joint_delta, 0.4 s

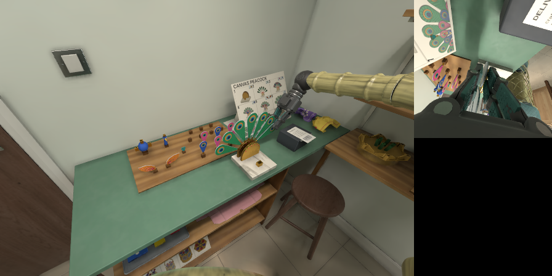R joints 116 45 50 74 -32 -85 73, 812 -331 135, -30 49 -82, -85 -52 0, 13. Torso joints 496. Base. Head 0 39. Camera 136 -1 596, 78 0 -63, 0 -100 0

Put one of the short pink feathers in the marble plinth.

R499497499481503486490500 B500500500
